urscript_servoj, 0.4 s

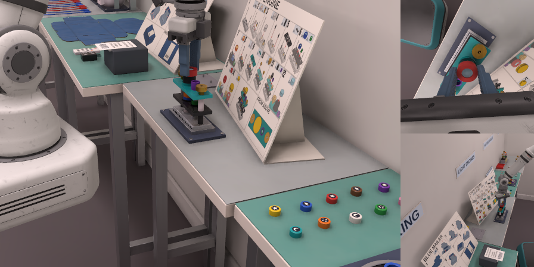R joints -5 16 124 0 40 72, 472 36 135, 1 0 -100, 92 38 1, 35. Torso joints 471. Base. Camera -191 -827 481, 57 70 -42, 78 -62 2
servoj([-0.0850, 0.2720, 2.1666, 0.0028, 0.6953, 1.2616])
rq_move(175)
set_torso([0.471])
set_base([0.000, 0.000, 0.0000])

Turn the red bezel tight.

servoj([-0.0883, 0.2708, 2.1691, -0.0053, 0.6913, 1.7465])
rq_move(195)
set_base([0.000, 0.000, -0.0004])
